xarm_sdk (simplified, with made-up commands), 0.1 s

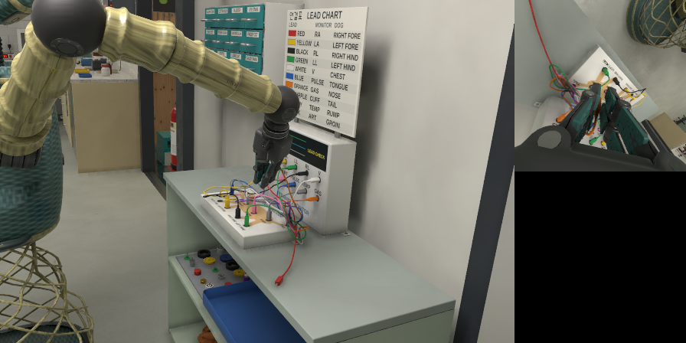R 641 -489 964, 11 44 -89, -44 83 35, 11. Base. Camera 54 -1498 1328, 47 84 -29, 88 -48 4
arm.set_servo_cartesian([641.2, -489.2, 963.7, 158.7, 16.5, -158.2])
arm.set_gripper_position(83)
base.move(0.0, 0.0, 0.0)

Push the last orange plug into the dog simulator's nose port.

arm.set_servo_cartesian([644.5, -473.2, 967.7, 156.8, 20.5, -162.3])
arm.set_gripper_position(0)
base.move(0.0, 0.1, 0.0)
